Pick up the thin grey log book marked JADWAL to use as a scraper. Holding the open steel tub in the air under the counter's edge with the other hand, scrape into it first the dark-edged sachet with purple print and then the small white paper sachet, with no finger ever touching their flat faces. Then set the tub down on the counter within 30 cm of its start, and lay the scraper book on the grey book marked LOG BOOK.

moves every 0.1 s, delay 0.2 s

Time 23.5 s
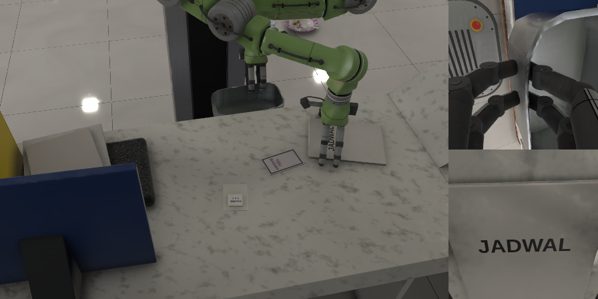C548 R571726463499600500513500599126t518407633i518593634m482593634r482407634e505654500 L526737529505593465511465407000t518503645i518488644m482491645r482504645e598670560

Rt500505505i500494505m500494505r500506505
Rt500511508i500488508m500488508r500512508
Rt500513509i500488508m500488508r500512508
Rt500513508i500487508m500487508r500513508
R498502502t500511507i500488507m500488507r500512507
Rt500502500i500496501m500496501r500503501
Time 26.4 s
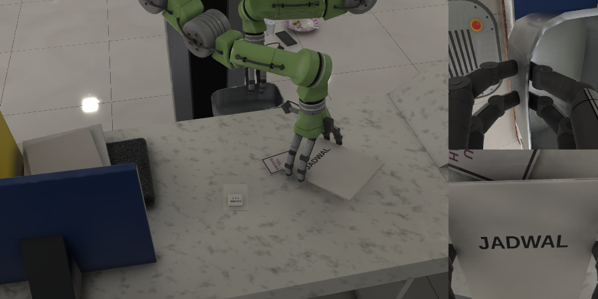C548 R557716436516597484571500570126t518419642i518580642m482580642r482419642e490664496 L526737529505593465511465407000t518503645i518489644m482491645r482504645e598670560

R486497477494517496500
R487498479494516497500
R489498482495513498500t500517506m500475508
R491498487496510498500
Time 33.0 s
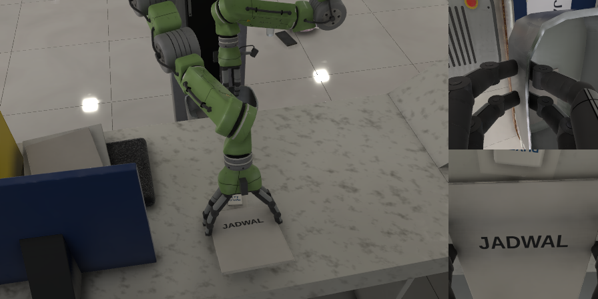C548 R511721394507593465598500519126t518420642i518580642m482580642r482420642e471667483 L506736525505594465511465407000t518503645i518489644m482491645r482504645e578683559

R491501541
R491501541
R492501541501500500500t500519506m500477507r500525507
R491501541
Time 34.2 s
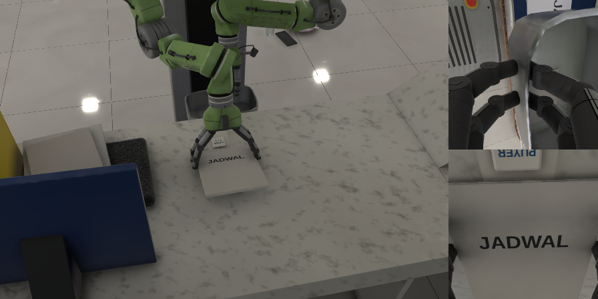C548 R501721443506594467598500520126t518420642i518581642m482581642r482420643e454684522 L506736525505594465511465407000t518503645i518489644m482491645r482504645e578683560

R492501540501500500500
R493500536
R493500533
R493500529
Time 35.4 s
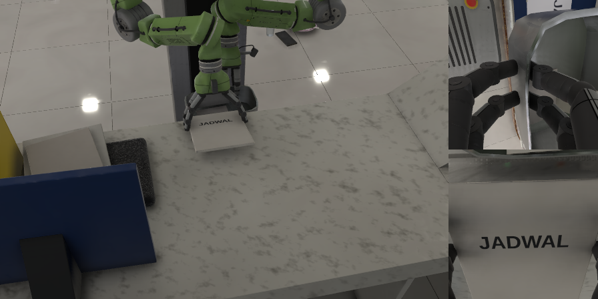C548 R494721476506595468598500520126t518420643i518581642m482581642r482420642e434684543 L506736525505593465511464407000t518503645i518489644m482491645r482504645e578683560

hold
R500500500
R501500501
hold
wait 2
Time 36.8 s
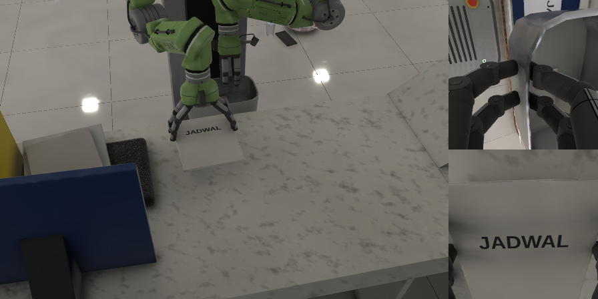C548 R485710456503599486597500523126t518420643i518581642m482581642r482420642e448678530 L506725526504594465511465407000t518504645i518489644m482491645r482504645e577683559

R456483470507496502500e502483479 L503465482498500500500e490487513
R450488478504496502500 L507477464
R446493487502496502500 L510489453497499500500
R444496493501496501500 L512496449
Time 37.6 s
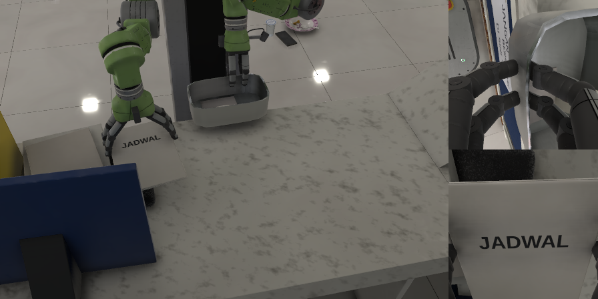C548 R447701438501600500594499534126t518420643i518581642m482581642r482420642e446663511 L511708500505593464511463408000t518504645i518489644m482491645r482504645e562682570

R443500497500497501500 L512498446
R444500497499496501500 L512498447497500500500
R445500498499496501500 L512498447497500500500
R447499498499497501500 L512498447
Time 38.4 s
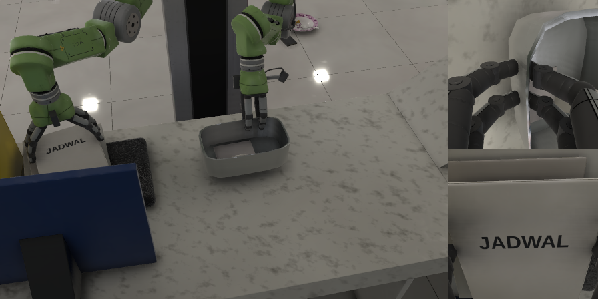C548 R403702435501600500590499543126t518420643i518581642m482581642r482420642e433660504 L521709456506592461511460409000t518504645i518489644m482491645r482504645e540686548

L510506463
L506513478
L502516491
L500514498497500501500
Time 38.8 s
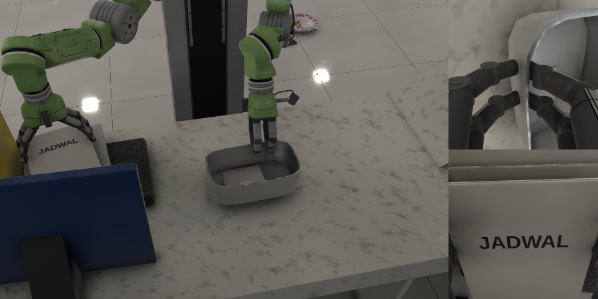C548 R400702435500600500590500543126t518420643i518581642m482581642r482420642e431660503 L525711438506591460511459409000t518504645i518489644m482491645r482504645e537684533

R500498502500500500500 L499508501
hold
hold
hold
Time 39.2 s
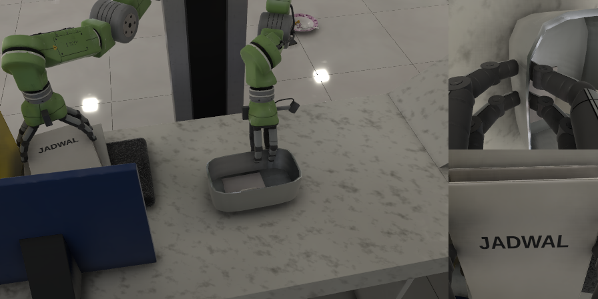C548 R400701436500600500590500543126t518420643i518581642m482581642r482420642e431659503 L525715437506590458511457410000t518504645i518489644m482492645r482505645e537685533

Rt500519506i500472508r500522507
R501499500 L500505501500500500500
hold
R502498500
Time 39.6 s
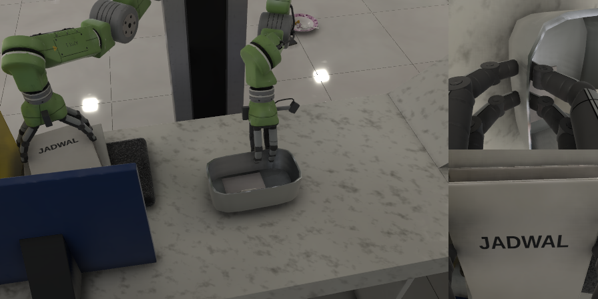C548 R400701435500600500590500543126t518420643i518581642m482581642r482420642e431659503 L526714437506590458511457410000t518504645i518489644m482492645r482505645e537685533

hold
hold
R500499501
L500506501501500500500t501479487i499532480m499535475r499467476
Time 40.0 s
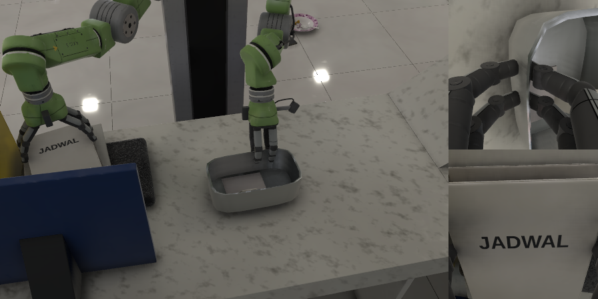C548 R401701435500600500590500543126t518420643i518581642m482581642r482420642e431659503 L526714436506590458511457410000t518504645i518489644m482492645r482505645e537685533

Lt500493497i500512495m500513494r500487494
Lt500501500i500500501m500499500r500500501
Lt500501500i500499500r500501500
Lt500500499i500498500m500497500r500500499
Lt500501499i500497500m500497501r500500499
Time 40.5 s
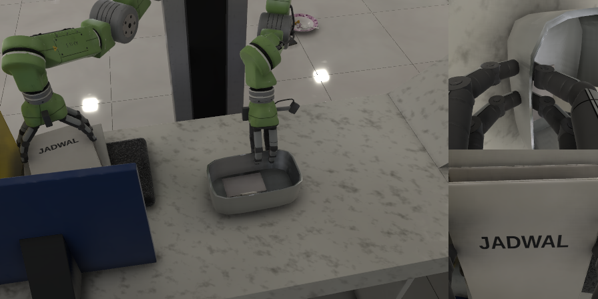C548 R401702435500600500590500543126t518420643i518581642m482581642r482420642e431659503 L526715436506591458511458410001t518506646i518489644m482492644r482507646e537685532

Lt500506499i500493500m500493501r500505499
Lt500515499i500486501m500487501r500513499
Lt500515500m500488501r500517499
Lt500509501i500492502m500493501r500510501
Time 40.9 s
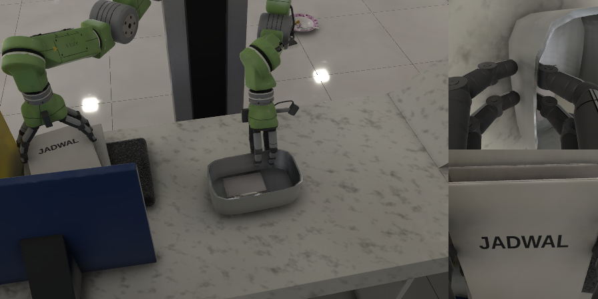C548 R400702435500600500590500543126t518420643i518581642m482581642r482420642e431659503 L525716436506591459511458410008t518509646i518485645m482488645r482510646e537685533

R501499501 L500498501i500498501
R501503501 L500490502i500502501
R501507501 L500480504i500503500
R501510501 L500470506
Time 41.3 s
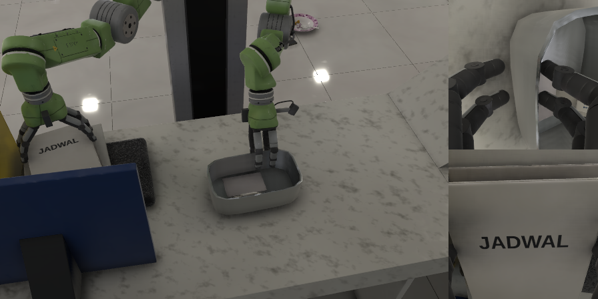C548 R401701435500600500590500543126t518420643i518581642m482581642r482420642e431659503 L525716437506591459511458410033t518523646i518474646m482477646r482524646e537685533

R501510501 L499465506
R501510501 L499463507i500501500
R501509501 L500465507500500500500
R500505501 L500471505
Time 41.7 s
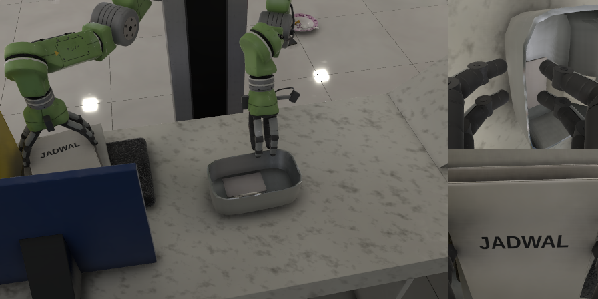C548 R401706435500600500590500543126t518420643i518581642m482581642r482420642e431662503 L525705438506591458511458410031t518523646i518476647m482477646r482523647e537683531

R500501502 L500478504
L500488502
Rr500521507
hold
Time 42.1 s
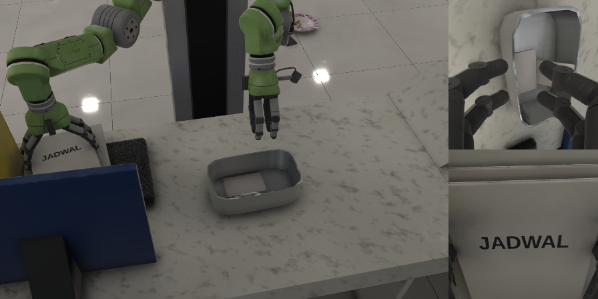C548 R401708435500600500590500543126t518420643i518581642m482581642r482420642e431663504 L525693440506591458511458410030t518523646i518477647m482477646r482523647e536679529

hold
hold
hold
L501499502
hold
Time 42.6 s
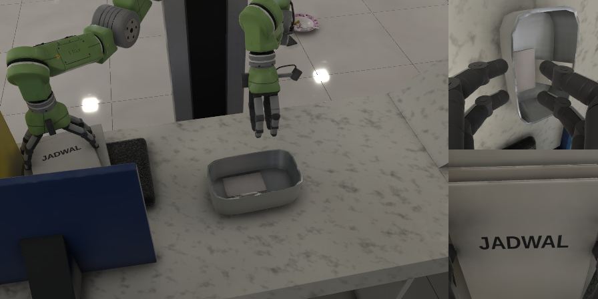C548 R401708435500600500590500543126t518420643i518581642m482581642r482420642e431663504 L525692440506591458511458410030t518523646i518477647m482477646r482523647e536679528

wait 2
R501501501t500510504i500486506m500488505r500510504
Rt500501500i500500501m500500501r500500501
Rt500499499i500501499m500501499r500499499
Rt500498499i500501499m500501499r500499499
Rt500498498i500501498m500501498r500498498
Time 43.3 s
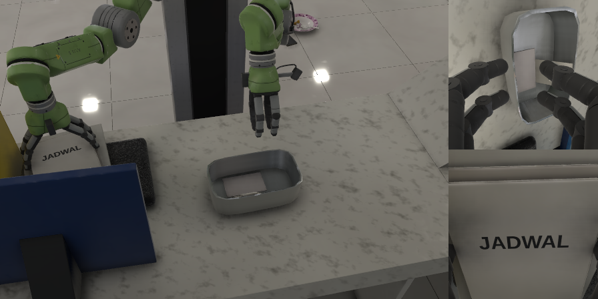C548 R401708435500600500590500543126t518419642i518583642m482583642r482418642e431663504 L525692440506591458511458410030t518523646i518477647m482477646r482523647e536679528

Rt500498498i500502498m500502498r500497498
Rt500491493i500510493m500510493r500491493
Rt500490494i500514491m500512492r500491494
R500499501i500509494m500508495
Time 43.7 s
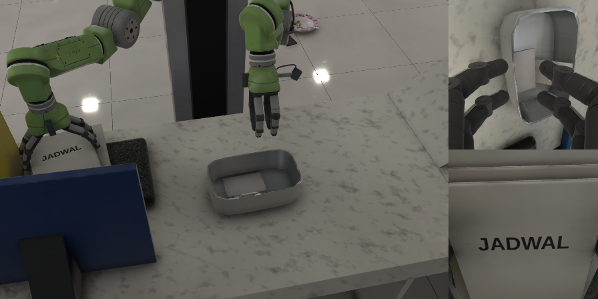C548 R401708435500600500590500543126t518416639i518584639m482584639r482416640e431664504 L525692440506591458511458410030t518523646i518477647m482477646r482523647e536679528

Ri500502499m500502499
R500493501
R501482501
R501471501
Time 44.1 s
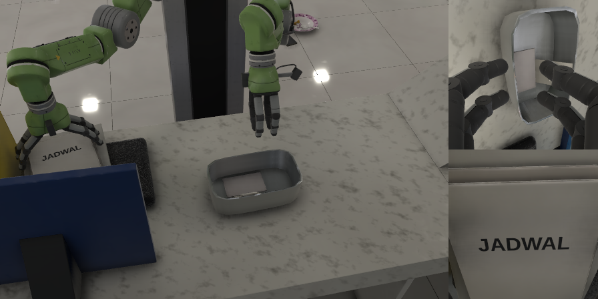C548 R401708435500600500590500543126t518407634i518593634m482593634r482408635e431664504 L525692440506591458511458410030t518523646i518477647m482477646r482523647e536679528

R501463501
R501463501
R501469501
R501480501
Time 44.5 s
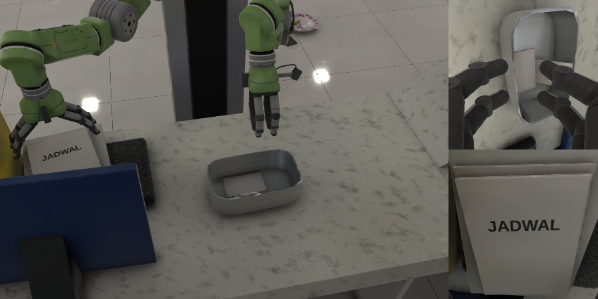C548 R401696435500600500590500543126t518407634i518593634m482593634r482408635e431658503 L525692440506591458511458410030t518523646i518477647m482477646r482523647e536679528

R500490501
hold
hold
hold
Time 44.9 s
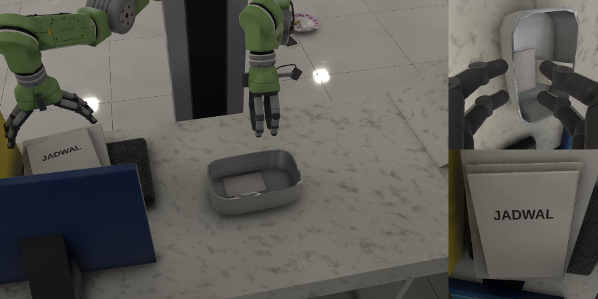C548 R401690435500600500590500543126t518407634i518593634m482593634r482408635e431652502 L525692440506591458511458410030t518523646i518477647m482477646r482523647e536679528

hold
hold
R501499502
hold
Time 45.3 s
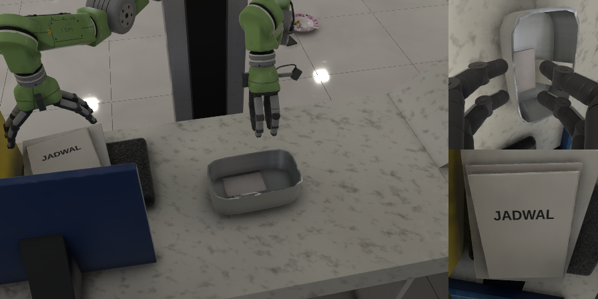C548 R401690435500600500590500543126t518407634i518593634m482593634r482408635e431652502 L525692440506591458511458410030t518523646i518477647m482477646r482523647e536679528

hold
hold
hold
hold
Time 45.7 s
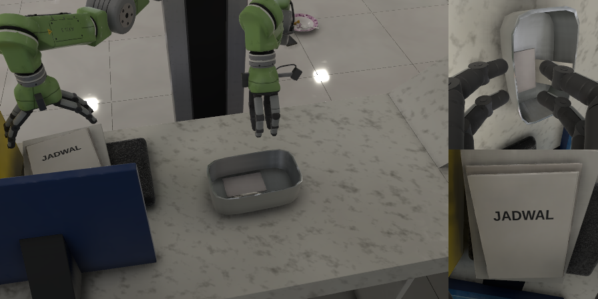C548 R401690435500600500590500543126t518407634i518593634m482593634r482408635e431652502 L525692440506591458511458410030t518523646i518477647m482477646r482523647e536679528

done
